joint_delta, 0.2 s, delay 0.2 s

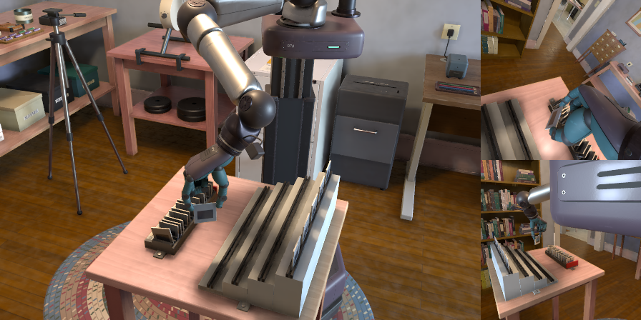R joints 53 98 75 77 49 -83 -70, 614 -235 138, 1 0 -100, 24 -97 0, 29, tips 15 16 124, 15 76 125, 6 44 66, -10 41 59, -21 40 53. Torso joints 880. Base. Camera 1408 -150 720, -86 -1 -51, -2 100 2

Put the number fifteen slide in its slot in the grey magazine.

R533539514429535392658485t500507499i501493499m500500500r499500500l500500500
